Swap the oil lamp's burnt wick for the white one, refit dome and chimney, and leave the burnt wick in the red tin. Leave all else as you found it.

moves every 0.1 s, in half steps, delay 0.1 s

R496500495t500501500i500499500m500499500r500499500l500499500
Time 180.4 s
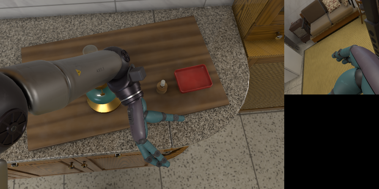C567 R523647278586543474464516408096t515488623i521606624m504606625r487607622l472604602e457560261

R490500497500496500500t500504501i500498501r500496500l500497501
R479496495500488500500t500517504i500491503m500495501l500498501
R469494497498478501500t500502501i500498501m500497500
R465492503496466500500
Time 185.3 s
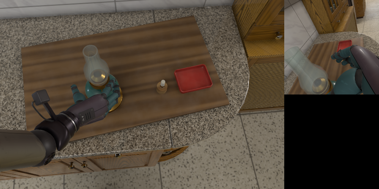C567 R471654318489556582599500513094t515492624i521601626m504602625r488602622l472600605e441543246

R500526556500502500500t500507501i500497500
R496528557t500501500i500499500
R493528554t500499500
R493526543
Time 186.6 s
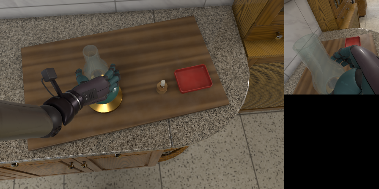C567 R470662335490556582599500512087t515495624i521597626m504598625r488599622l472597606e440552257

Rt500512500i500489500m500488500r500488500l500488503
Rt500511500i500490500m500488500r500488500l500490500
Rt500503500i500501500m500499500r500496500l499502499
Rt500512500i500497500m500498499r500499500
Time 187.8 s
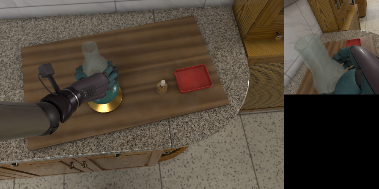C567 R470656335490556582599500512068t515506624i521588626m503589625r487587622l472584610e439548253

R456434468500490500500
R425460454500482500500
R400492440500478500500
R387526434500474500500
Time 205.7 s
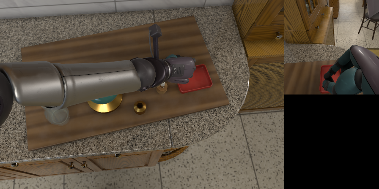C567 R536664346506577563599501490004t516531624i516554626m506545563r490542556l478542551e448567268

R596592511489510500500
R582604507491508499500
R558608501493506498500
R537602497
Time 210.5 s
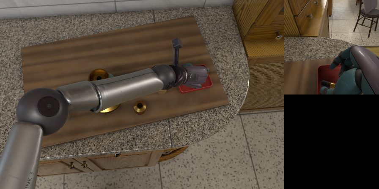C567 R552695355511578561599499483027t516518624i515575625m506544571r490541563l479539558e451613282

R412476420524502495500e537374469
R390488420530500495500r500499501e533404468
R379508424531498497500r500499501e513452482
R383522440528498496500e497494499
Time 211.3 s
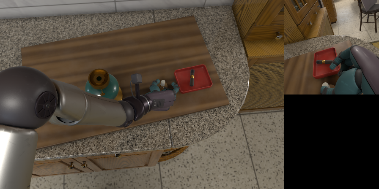C567 R525693338515560579598500481025t516519624i515574625m506544574r490540566l479539560e457585275

R496506495
hold
hold
hold
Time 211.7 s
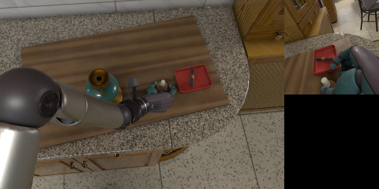C567 R523694338515558580598500481025t516519624i515574625m506544574r490540566l479539560e457586276

hold
hold
R500500494
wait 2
R505516507t500505500i500496500
R506532517
R507542523i500496500
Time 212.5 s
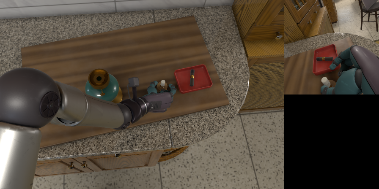C567 R524696338515558580598500481023t516521624i515573625m506544574r490540566l479539560e457587276

R506540521t500504500i500496500
R502526512t500504500i500496500
Rt499504500i499496500
Rt499504500i499496500
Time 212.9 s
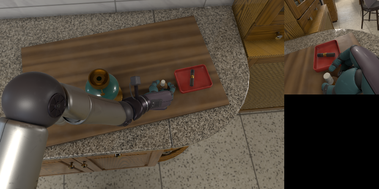C567 R525701342515558580598500481015t516526624i515568625m506544574r490540566l479539560e457594278

R500502496t500504500i500495500
Rt500504500i501495500
Rt500504500i501495500
Rt500504500i501495500
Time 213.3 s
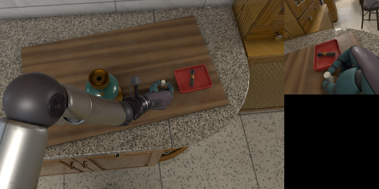C567 R525702343515558580598500481008t515530624i516563625m506544574r490540566l479539560e457595278

Rt500504500i500495500
Rt500505500i500495500
Rt500503499i500497499
Rt500507497i501493497m500500498r500500498l500500498
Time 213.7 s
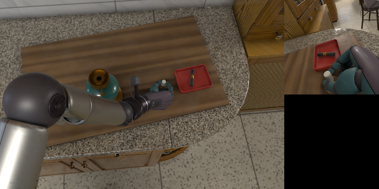C567 R525702343515558580598500481004t515533625i516560626m506544574r490540566l479539560e457595278

Rt501511496i502489496m500500497r500500497l501500497
R500496494
R500480494t501511497m500500497r500500497l501501497
R500462494t501509497i501492497m500500497r500500497
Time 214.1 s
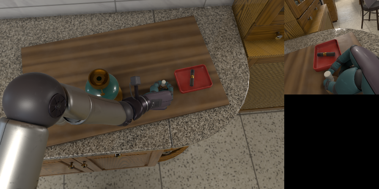C567 R525702342515558580598500481003t515534624i516558625m506544571r490540563l479539557e457595278

R500442496t500506499i500495499m500500497l500500498e495470493
R498428494t500504499i500496499m500500497r500500497l500500498
R492406495500498500500m500500497r500501498l500501498
R484388491500496500500l500501499
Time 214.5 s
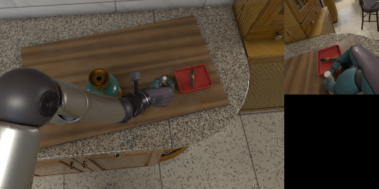C567 R524693342515558580598500481003t515533624i516559626m506544568r491540560l479539554e456588277

R468376489500494500500m500500499
R452376486500492500500e461408459
R433382483500490500500
R418392480500486500500
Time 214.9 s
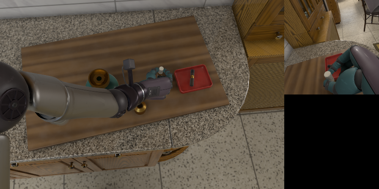C567 R519673342512558580599500485004t515533624i516559626m506544566r491541559l479540553e451571270

R400408478500484500500t501506498i501495498r499501500
R388424476500482500500t501508498i501493498m500500499
R377440474502480499500i501492497m500500498r499501499l500501499
R372456474502478499500t501510497i501491497r500501498l500501498
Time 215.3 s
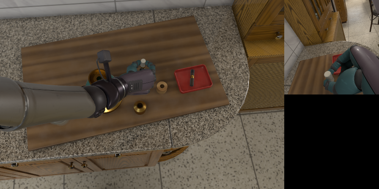C567 R503658339505559581600500493003t515534624i516559625m506544566r490542559l479540553e443556260

R368472473500476500500t501510497i502490497m500501498e459472471
R368488473500476500500t501511497i502490497m500501498r500501498e462484480
R377506476500480500500t501509497i501492497e467500498
R396522480500482500500
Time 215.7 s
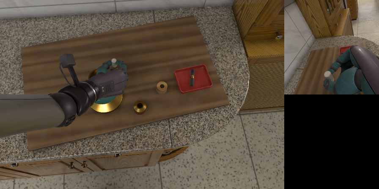C567 R481654336495558581600500506003t515534624i516558625m507545563r490543557l478541552e436548252

R429534487t501507498i501493498
R460538490t501505499i501495499
R483528494t501504499i501496499m500499502r500500501l500500501
Rr500499502
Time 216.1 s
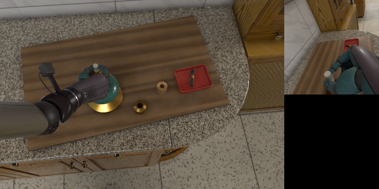C567 R470659334490559580599500512004t515533624i516559626m507545563r490543556l478541551e432549253

Rm500499503l501499502
Rt500505499r500499502
hold
hold
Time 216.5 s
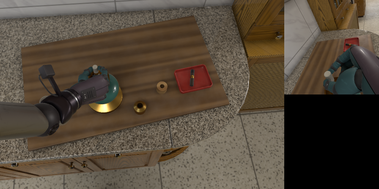C567 R470660334490559580599500512003t515533624i516559625m507544566r490542559l479540553e432550254

R502510499
R503516501
R503520501
R502520499
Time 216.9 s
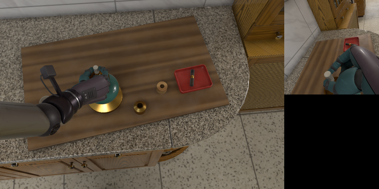C567 R470661334490559580599500512003t515533624i516559625m507544566r490541559l479540554e432551255

R499518498
R499516496
hold
hold
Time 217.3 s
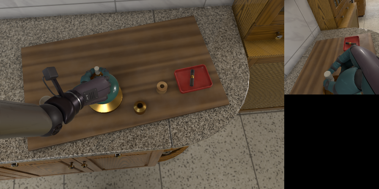C567 R470664335490558581599500512003t515533624i516559625m507544566r490541559l479540554e432553258

Rm500500501
Rt500506498i500494498
Rt501508498i501493498m500500499r500501499l500501499
Rt501509497i501492497m500501498r500501498
R498506494t501512496i502488496l500501498
R498516494t501521492i503480491l500500499
R495528493t502526489i504474488m500500499
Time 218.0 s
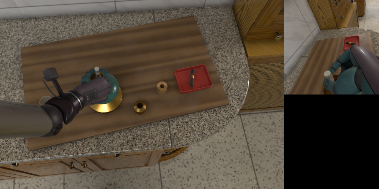C567 R470664335490558581599500512003t516534624i516559625m507545565r490542558l478541552e432554258

R495536493i505474488r500501499
R493542494m500500498l500500499
R496542495
R496542495l500501499
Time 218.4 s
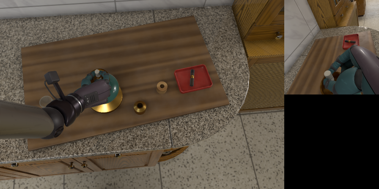C567 R470668334490558581599500512001t516535624i517558625m507545564r490543557l478541552e432557261

R496538495
R498536494
R498526494500500500500
hold
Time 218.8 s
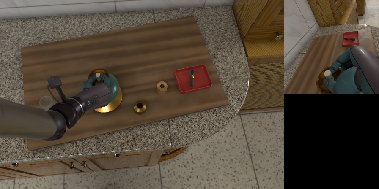C567 R470674334490558581599500512001t517535624i516558625m507545563r490543556l478542551e432562265

R498508494
R498498494
hold
R498498494
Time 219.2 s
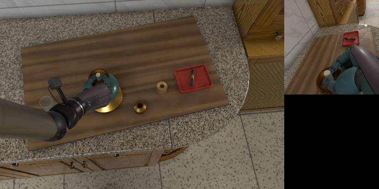C567 R470674334490558581599500512001t517535624i517558625m507545563r490543556l478542551e432562265

hold
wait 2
R498500494t500513496i502486495
R498498494t501500500i500499500
R498494494t500498500i500502500
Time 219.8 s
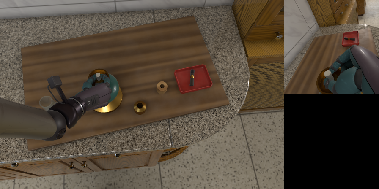C567 R470673334490558581599500512001t516535624i516558625m507545563r490543556l478542551e432561265

R498488494t500496500i500504500
R498474494t500490500i500510500m500500502r500499502l500499501e508490493
R505458492t500477500i500524499m500497504r500497504l501497503
R530448478500506500500t499474500i499528499m500500505r500499504l500499503
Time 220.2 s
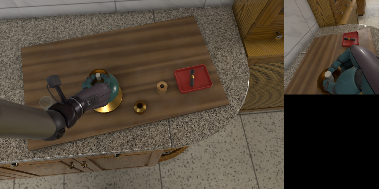C567 R470672334490558580599500513009t516531624i516563625m507545563r490543557l478542551e432560263

R560450460497514499500t499480500i499519500m500500506r500497504l501499506
R585474442496520500500m500500506r500498504l501499505
R597502435496524500500m499500506l500500503
R600536436496524500500r500500502l500500502
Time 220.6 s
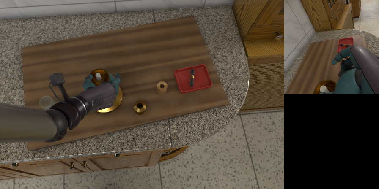C567 R477664329494559580600500507046t515505624i515589625m507544570r490540562l479540557e435553258

R595560440496524500500r500500502l500500502
R583586449496520500500m500500501
R572602458496518500500r500501501e546596570
R556616468496514500500r500501501e545612573
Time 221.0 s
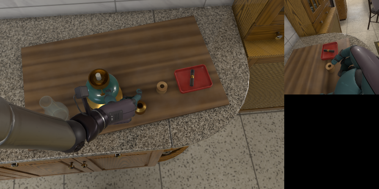C567 R493672320504561579600500494048t515504624i515589626m506544574r490539565l478539559e441558262

R543622477497510499500
R529616487
R516604492500504500500
R507580495
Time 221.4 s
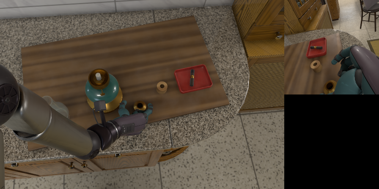C567 R501691317509563577599500488047t515504624i515589626m506544574r490540566l478539560e448575273

R503558497
R501534497
hold
hold
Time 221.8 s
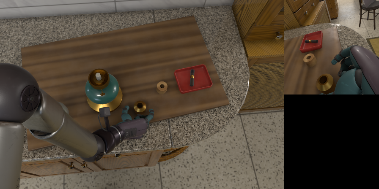C567 R502701317510563577599500487047t515504624i515589626m506544574r490540566l478539560e449586277

hold
hold
R502516510t500506500i500496500e507524506
R504532522
R506542526i500496500
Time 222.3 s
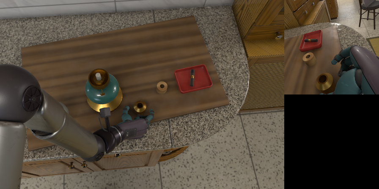C567 R502703317510563577599500487046t515505624i515589626m506544574r490540566l478539560e449587278

R504540522t500505500i500496500
R501526515t500504500i500496500
R500514504t500504500i500496500
R500506500t500503500i500495500
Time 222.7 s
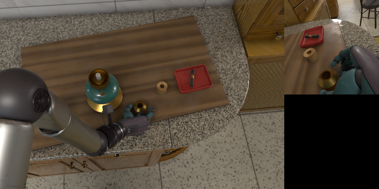C567 R503709321510563577599500487037t515512624i515583626m506544574r490540566l478539560e450593279

Rt500503500i500495500
Rt500503500i500495500
Rt500504500i500495500
Rt500504500i500495500
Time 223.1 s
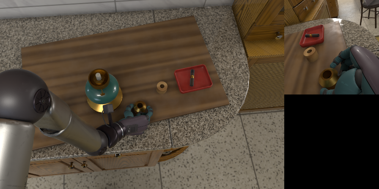C567 R503709322510563577599500487030t515515624i515577626m506544574r490540566l478539560e450594279

Rt500504500i500494500
Rt501500500i500498500
Rt501507499i501492498m500500499r500500499l500500499
R499496496t501514498i501486497m500500497r500500497l501500497
R499478496t501518497i502483496
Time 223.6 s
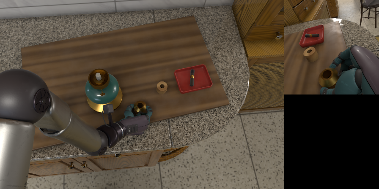C567 R503709322510563577599500487027t515517624i515574626m506544574r490540566l478539560e450594279

R499454496m500500497r500500497
R497418497t501519496i502483496m500500497r500500497l501500498e492430479
R493386498m500500497l501500498e485400465
R485364499500496500500m500500497r500500497l500500498e478384453
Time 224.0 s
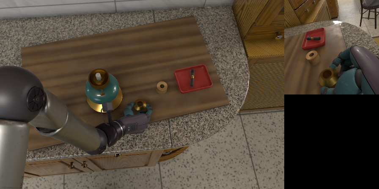C567 R503703322510563577599500487025t515518624i515573625m506544570r490540562l479539556e449588278

R475356503500494500500t501518497m500500497r500500497l500500498e467378442
R464356507500492500500e460382434
R453360511500490500500m500500497r500501498l500501498e456390429
R438368517500486500500e451402427
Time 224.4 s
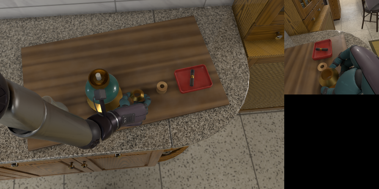C567 R500681323508563577599500490025t515519624i515573625m506544567r491540559l479539554e445567268

R422378521500482500500m500500497r499501498l500501498e447416428
R404398528502478499500e446436437
R391422533502476499500e450458453
R389460536500476500500m500501499r500502499l500501499e458486480
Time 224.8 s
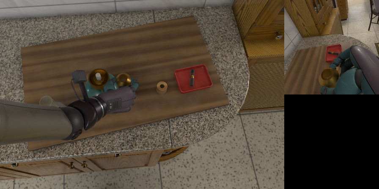C567 R488661327501563578600500498025t515519624i515573625m506544563r490541557l479541552e437550255

R399496532500478500500
R427522521500484500500
R459534509
R482528503
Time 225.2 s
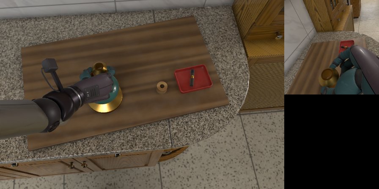C567 R472657333492563577599500511025t515519624i515573625m506545563r490542556l478541551e431547251

R493518498
hold
hold
hold
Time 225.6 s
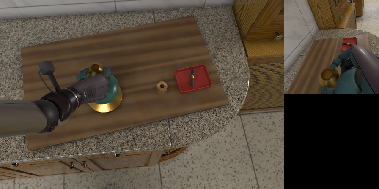C567 R470661334490563577599500512025t515519624i515573625m506545562r490543556l478542551e430549254

hold
R499514498
R500528500
R500542500
R499546498
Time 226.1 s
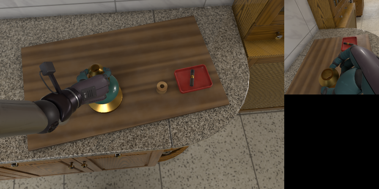C567 R470662334490563577599500512025t515519624i515573625m506545562r490543556l478542551e430551255

R499544496
R499538496
R500530496
R500524496
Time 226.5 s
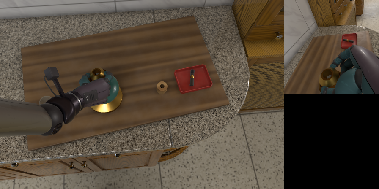C567 R470669334490563577599500512025t515519624i515573625m506545562r490543556l478542551e431556260

hold
hold
hold
hold
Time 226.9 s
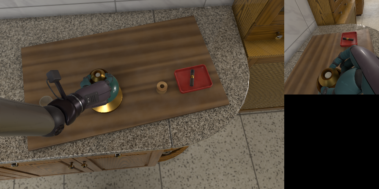C567 R470672334490563577599500512025t515519624i515573625m506545562r490543556l478542551e431558262

hold
R499500496t501514498i501487498
R499498496t500505499i500496499
R499494496t500499500i500501500
R499490496t500497500i500503500
R498472494t500495500i500504500
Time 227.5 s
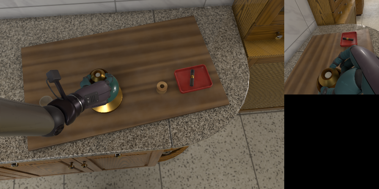C567 R470672334490563577599500512027t515518624i515574625m506545562r490543556l478542551e431558262

R495456487502498499500t500484500i500517500m500499505r500500503l500500503
R479448461502492499500t500475499i500527499m500499506r500499504l500499503
R458450430504486500500i500522499m500500506r500498507l501498506
R440466403504482500500t500488499m500500506r500499504l500499504e507462461
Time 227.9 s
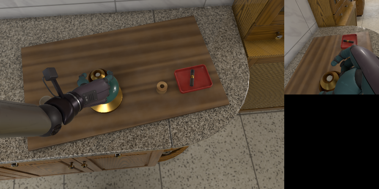C567 R469666333489563577599500514049t515503625i515591626m506544566r490542558l478541553e430553258

R428486388504480500500m500500506r500500504l500500503
R422508386505478502500r500500502l500500502
R419528388505476502500r500500502
R420548396505478502500r500500502
